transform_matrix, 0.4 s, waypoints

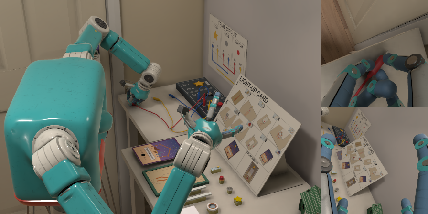R 438 -195 432, 32 94 -11, 94 -33 -12, 126, tips 0 -73 123, 72 0 123, 0 72 123, -72 0 123. L 189 663 15, -41 36 -84, -62 56 55, 0, tips 0 25 123, 9 0 126, 0 17 79, -11 0 125. Base. Camera 290 -1390 1159, 1 87 -50, 100 -2 -2
right matrix: 0.149 0.936 0.320 0.438 0.067 -0.333 0.941 -0.195 0.986 -0.119 -0.113 0.432; gripper: 0.126; thumb: 0.000 -0.073 0.123; index: 0.072 0.000 0.123; middle: 0.000 0.072 0.123; ring: -0.072 0.000 0.123
left matrix: -0.667 -0.620 -0.413 0.189 -0.745 0.561 0.361 0.663 0.008 0.548 -0.836 0.015; gripper: 0.000; thumb: 0.000 0.025 0.123; index: 0.009 0.000 0.126; middle: 0.000 0.017 0.079; ring: -0.011 0.000 0.125
base: 0.000 0.000 0.000

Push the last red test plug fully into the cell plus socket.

right matrix: 0.149 0.936 0.320 0.438 0.068 -0.333 0.941 -0.194 0.986 -0.118 -0.113 0.432
left matrix: -0.668 -0.620 -0.412 0.188 -0.744 0.561 0.362 0.665 0.007 0.548 -0.836 0.030; index: -0.001 0.000 0.122; middle: 0.000 0.017 0.080; ring: -0.004 0.000 0.121
